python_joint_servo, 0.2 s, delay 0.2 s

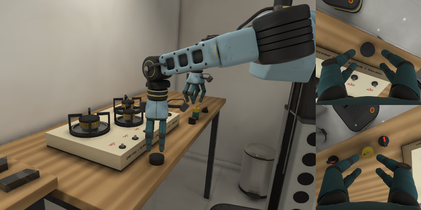R joints 79 39 -95 124 76 -84 31, 349 -88 97, 0 0 -100, 58 82 0, 37, tips 18 -28 130, 19 25 130, -19 26 130, -19 -25 130. L joints 81 75 -99 106 83 -74 -47, 429 361 71, 0 0 -100, -17 98 0, 56, tips 18 36 131, 19 -36 131, -19 -37 131, -19 36 131. Torso joints 710. Base. Camera 296 956 361, 21 -94 -28, -97 -22 3
right.servo_j([1.384, 0.689, -1.666, 2.165, 1.325, -1.473, 0.543])
right.gripper.move(0.037)
right.move_thumb(0.018, -0.028, 0.130)
right.move_index(0.019, 0.025, 0.130)
right.move_middle(-0.019, 0.026, 0.130)
right.move_ring(-0.019, -0.025, 0.130)
left.servo_j([1.415, 1.306, -1.720, 1.853, 1.445, -1.298, -0.828])
left.gripper.move(0.056)
left.move_thumb(0.018, 0.036, 0.131)
left.move_index(0.019, -0.036, 0.131)
left.move_middle(-0.019, -0.037, 0.131)
left.move_ring(-0.019, 0.036, 0.131)
torso.move(0.710)
base.move(0.000, 0.000, 0.000)

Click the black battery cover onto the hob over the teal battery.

right.servo_j([1.319, 0.684, -1.717, 2.126, 1.234, -1.414, 0.533])
right.gripper.move(0.041)
right.move_thumb(0.018, -0.029, 0.131)
right.move_index(0.019, 0.029, 0.131)
right.move_middle(-0.019, 0.029, 0.131)
right.move_ring(-0.019, -0.028, 0.131)
left.gripper.move(0.057)
left.move_thumb(0.018, 0.037, 0.131)
left.move_ring(-0.019, 0.036, 0.132)
